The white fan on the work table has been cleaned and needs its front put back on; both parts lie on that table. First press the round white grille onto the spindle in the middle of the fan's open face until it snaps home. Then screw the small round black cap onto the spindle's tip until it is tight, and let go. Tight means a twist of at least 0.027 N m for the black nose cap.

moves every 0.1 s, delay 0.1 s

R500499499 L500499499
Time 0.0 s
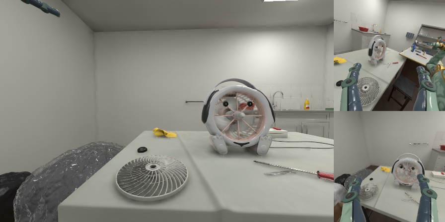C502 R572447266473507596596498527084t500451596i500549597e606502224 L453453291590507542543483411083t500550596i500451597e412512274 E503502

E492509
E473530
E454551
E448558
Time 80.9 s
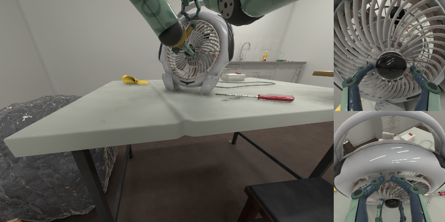C523 R523461382537558572590498456008t500488596i500506595e532474308 L520488375543515589565563458061t500539597i500467597e469456289 E490523

Ri500506502 Lt500498500i500490499
Ri500507502
Ri500508502
Ri500508502
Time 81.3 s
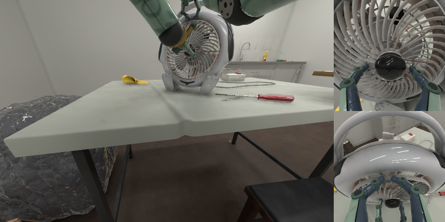C523 R523461382537558572590498456010t500488596i500508595e532474308 L520488375544515589565563458063t500537596i500463597e469456289 E490523

Ri500508503 Li500492498
hold
Ri500507503 Li500493498
R500501499
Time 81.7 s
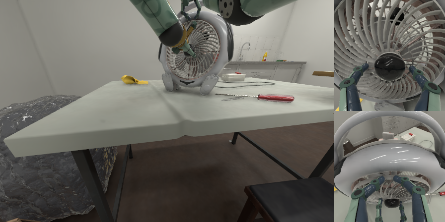C523 R523461382537558572590498456014t500488596i500512597e532474308 L520488375544515589565563458065t500537596i500461597e469456289 E490523

Li500502500
Li500506501
R500501499 Li500507501
Ri500498500
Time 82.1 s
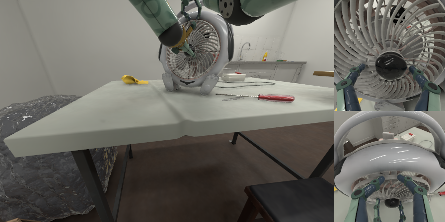C523 R523461382537558572590498456020t500488596i500518598e532474308 L520489375544515589565563457066t500537596i500460596e469456289 E490523

Ri500496499 L499499498t500501500i500502501
Ri500495499 L499499496
Ri500494498 L499499495498499496500
L500499496489497478500
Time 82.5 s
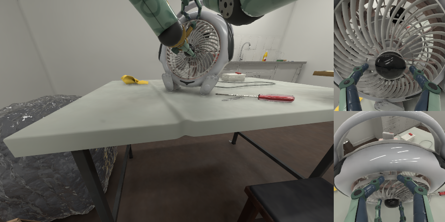C523 R523461382537558572590498456019t500487596i500516598e532474308 L520489375544515589566562457064t500538596i500463597e468456289 E490523

Ri500494499 L500498498480494460500
L498499499476492453500
Rt500501501i500495499 L499499499476491452500
Ri500496499 L499499498476491452500e485526507
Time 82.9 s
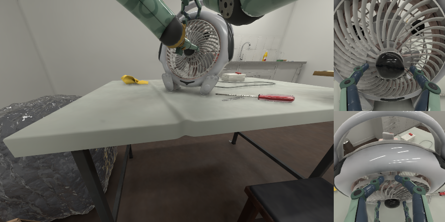C523 R523461382537558572590498456015t500487596i500512597e532474308 L520489374544516588589503455064t500538596i500463597e463459290 E490523

L499499498477492452500
Rt500500499 L499499499477492452500
L500499499476492452500
Ri500499500 L500499499476492452500
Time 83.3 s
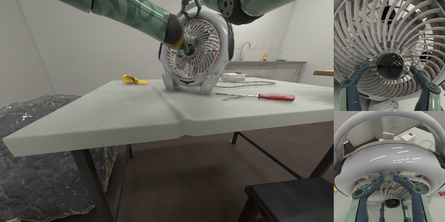C523 R523461382537558572590498456012t500487596i500510596e532474308 L520488374544515588561423483064t500538596i500463597e456472292 E490523

L499499499479492456500
L499499498488495474500
Ri500501500 L499499498496499491500
hold
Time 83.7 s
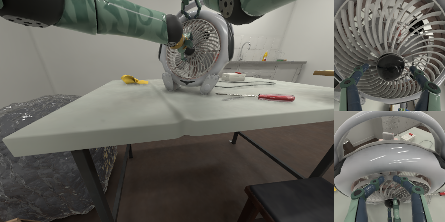C523 R523461382537558572590498456012t500487596i500510596e532474308 L520488374544515589524403504064t500538596i500463597e455479292 E490523

Ri500502500
hold
Ri500501501
hold
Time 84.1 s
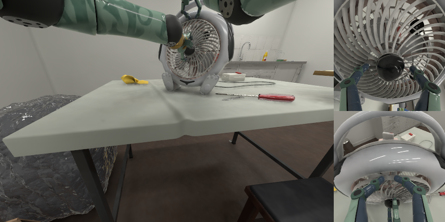C523 R523461382537558572590498456014t500487596i500512596e532474308 L520488375544515589524403504064t500538596i500463597e455479292 E490523

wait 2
Lt500496500i500504500
L499499498
Lt500496500
L499499498502500503500i500504500
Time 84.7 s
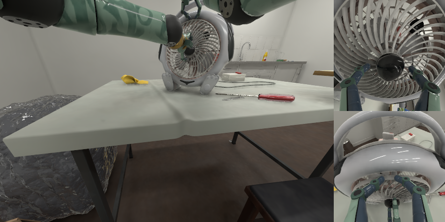C523 R523461382537558572590498456015t500487596i500513597e532474308 L520488374544515588525403504059t500535596i500465597e455479293 E490523

L500499498510503520500t500498500i500504500
L500499498519506538500t500498500i500504500
L500499498523507545500t500503500i500504500
L499499498523508547500i500505500
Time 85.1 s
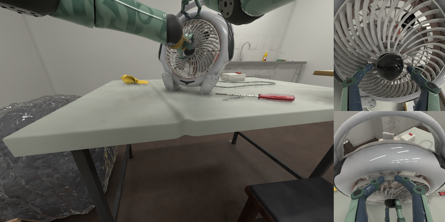C523 R523461382537558572590498456015t500487596i500513597e532474308 L520488374544514589558420484051t500532596i500470597e456472292 E490523

L499499499523508547500
L499499499524508547500i500505500
Ri500499500 L500499498524508547500i500505500
L499499498523507545500i500505500
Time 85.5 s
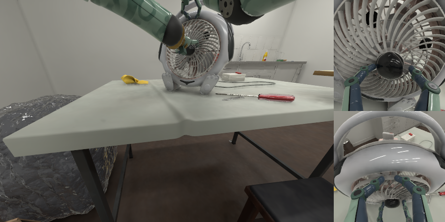C523 R523461382537558572590498456015t500487596i500513597e532474308 L520488374544514589590487458050t500536596i500475597e461462291 E490523

L499499499520506539500t500495500i500503499
L500499499516505533500t500490500i500510498
L500499498515505530500t500485499i500517495
L500499498514505527500t500485498i500522493
